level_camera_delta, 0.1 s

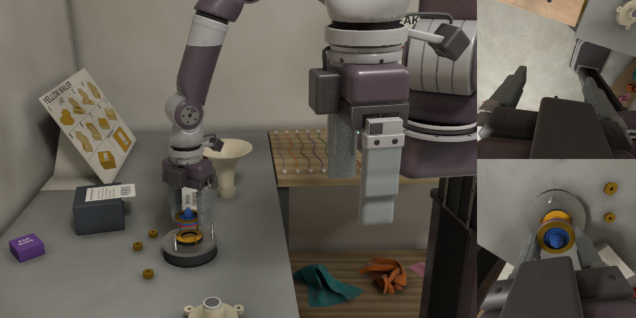R -115 488 957, -1 100 0, -87 -1 49, 57. L 109 204 451, 1 100 0, -10 0 100, 94. Base. Camera 1399, -1 36 93, 100 3 0

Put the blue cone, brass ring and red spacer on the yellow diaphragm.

R500502500500500500492 L500500500500500500500 B500500500
